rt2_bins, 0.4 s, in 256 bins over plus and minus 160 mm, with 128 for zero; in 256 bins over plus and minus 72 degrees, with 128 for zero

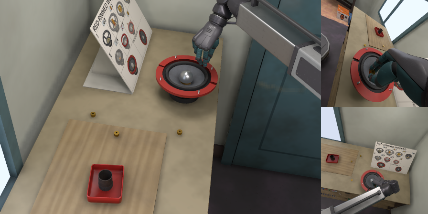R 624 -366 146, 0 0 -100, 31 95 0, 10, tips 15 34 122, 24 60 122, 7 60 123, -8 29 67, -17 31 59. Base. Camera 383 818 1059, 23 -68 -70, -92 -37 7

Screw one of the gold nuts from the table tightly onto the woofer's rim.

0 113 110 128 128 128 125 255 128 128 128 128 128 128 128 128 128 128 128 128 128 128 128 128 128 128
